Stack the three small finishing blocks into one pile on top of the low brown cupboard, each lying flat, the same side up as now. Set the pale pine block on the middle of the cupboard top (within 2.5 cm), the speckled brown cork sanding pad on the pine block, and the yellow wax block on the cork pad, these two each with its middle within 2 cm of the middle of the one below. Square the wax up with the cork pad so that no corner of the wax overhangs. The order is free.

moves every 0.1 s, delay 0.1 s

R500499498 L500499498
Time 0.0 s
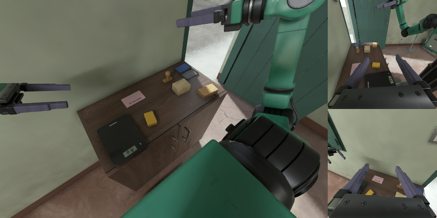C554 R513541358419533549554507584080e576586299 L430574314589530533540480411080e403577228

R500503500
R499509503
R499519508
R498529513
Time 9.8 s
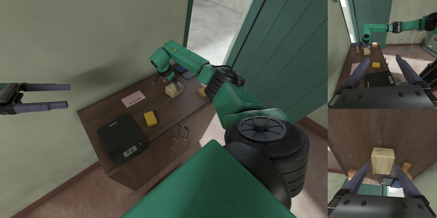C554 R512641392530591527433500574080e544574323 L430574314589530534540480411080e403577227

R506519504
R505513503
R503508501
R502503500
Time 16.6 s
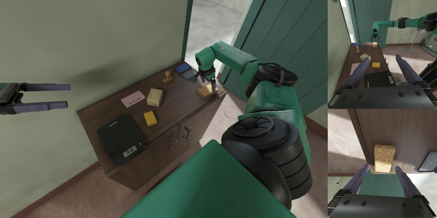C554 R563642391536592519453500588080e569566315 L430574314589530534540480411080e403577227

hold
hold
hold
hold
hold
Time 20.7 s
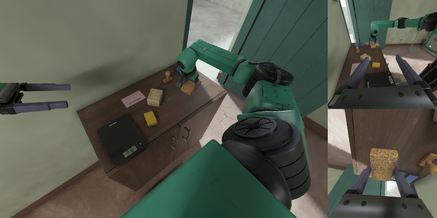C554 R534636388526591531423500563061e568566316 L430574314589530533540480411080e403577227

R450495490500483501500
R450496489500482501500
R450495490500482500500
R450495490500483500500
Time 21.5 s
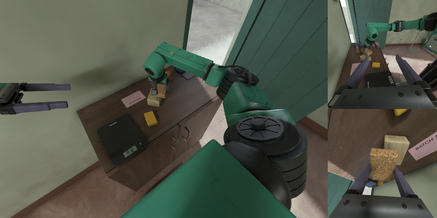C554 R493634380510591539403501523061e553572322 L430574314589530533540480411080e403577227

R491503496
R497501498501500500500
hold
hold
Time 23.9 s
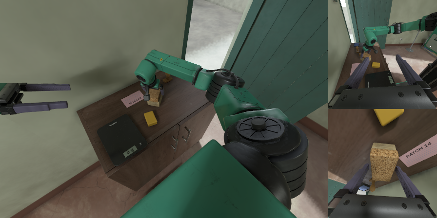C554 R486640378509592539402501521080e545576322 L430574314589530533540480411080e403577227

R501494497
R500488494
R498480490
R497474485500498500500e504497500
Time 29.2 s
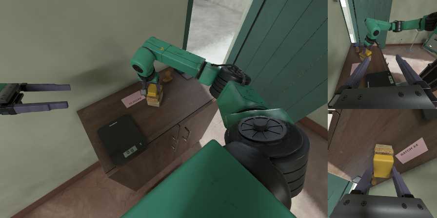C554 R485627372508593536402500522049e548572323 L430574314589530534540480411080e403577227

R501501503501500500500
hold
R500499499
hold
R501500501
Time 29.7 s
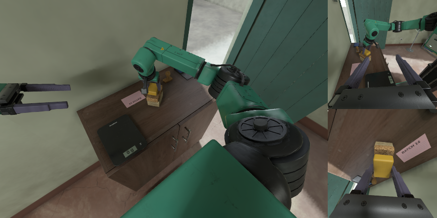C554 R485627374508593537402500522049e547573323 L430574314589530534540480411080e403577227

R501502505
R501505508
R501510508
R501511505
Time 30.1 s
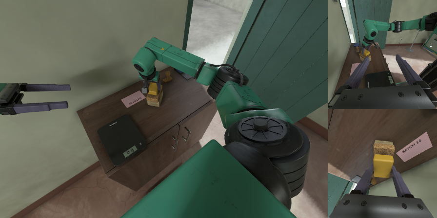C554 R485629377508593536402500522049e546573323 L430574314589530533540480411080e403577227

R501509501
R500505499501499500531
hold
R501500499500500500500
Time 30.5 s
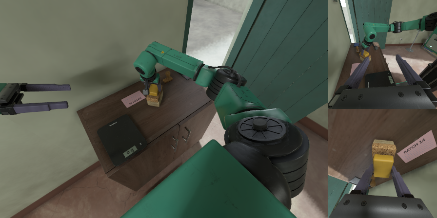C554 R485633378508593537402500521049e545574323 L430574314589530533540480411080e403577227

hold
R500499499
hold
hold
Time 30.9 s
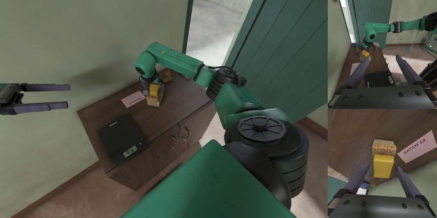C554 R485633378508593537402500521080e545574323 L430574314589530533540480411080e403577227

hold
R500494497
R500488495
R499479491
R498471486
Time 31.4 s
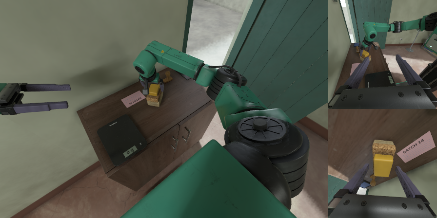C554 R485631377508593537402500521080e546574323 L430574314589530533540480411080e403577227

R500464479
R502461473
R505466470
R506474471e508498499
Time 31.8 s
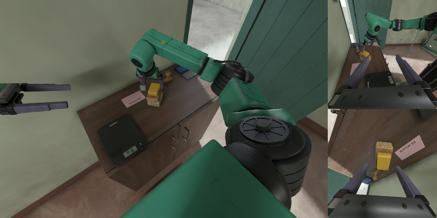C554 R485617369508592537402500521080e549569324 L430574314589530533540480411080e403577227

R506483478
R505490485
hold
R501499497
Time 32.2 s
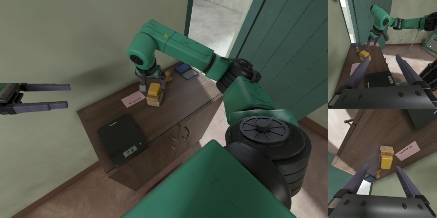C554 R487609360508592537402500521080e552568323 L430574314589530533540480411080e403577228

hold
hold
hold
hold
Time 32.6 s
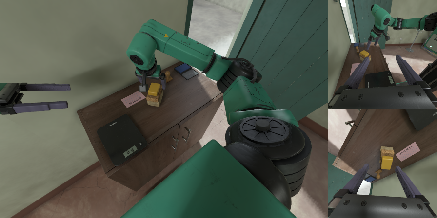C554 R488609360508593537402500521080e552568323 L430574314589530533540480411080e403577227

R500499499
hold
hold
hold
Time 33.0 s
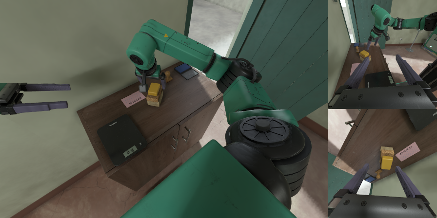C554 R487609360508593537402500521080e552568323 L430574314589530533540480411080e403577227

done
